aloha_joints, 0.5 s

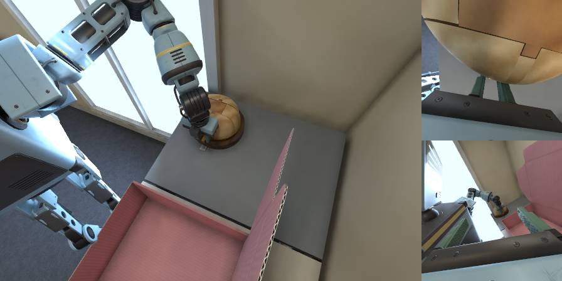R joints 74 33 -22 106 -50 75 -21, 396 -97 1323, -25 97 -7, 95 23 -21, 110. L joints 61 112 -81 120 -95 56 130, 207 569 910, -3 4 -100, 87 49 0, 26. Torso joints 485. Base. Camera 583 386 1596, -44 25 -86, 58 81 -6
[1.068, 1.960, -1.417, 2.091, -1.658, 0.978, 2.274, 0.23, 1.294, 0.567, -0.376, 1.848, -0.873, 1.303, -0.364, 1.00, 0.485, 0.000, 0.000, 0.000]

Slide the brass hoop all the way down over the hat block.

[1.140, 2.090, -1.177, 2.162, -1.463, 1.246, 2.206, 0.23, 1.295, 0.567, -0.376, 1.847, -0.873, 1.304, -0.363, 1.00, 0.485, 0.000, 0.000, 0.000]
